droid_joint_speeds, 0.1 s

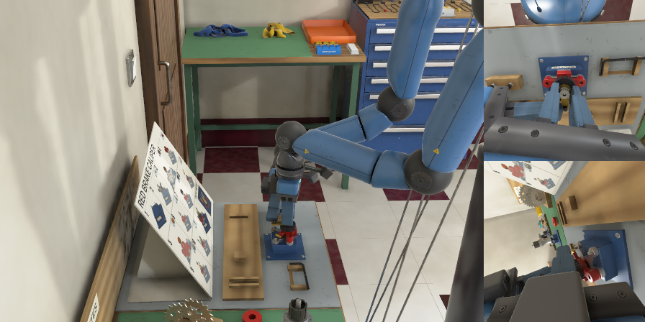R joints 3 -2 71 73 -71 -16, 447 -34 84, 25 89 -37, -10 -36 -93, 0. L joints -35 7 89 0 -96 21, 409 -14 94, 0 0 -100, 24 97 0, 20. Torso joints 836. Base. Camera 556 1164 881, -2 -88 -47, -100 3 -1

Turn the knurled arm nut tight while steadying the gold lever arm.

[0.00, 0.00, 0.00, 0.00, 0.00, 0.00, 1.00, 0.00, 0.00, 0.00, 0.00, 0.00, 0.00, 0.89, 0.000, 0.000, 0.000, 0.00]
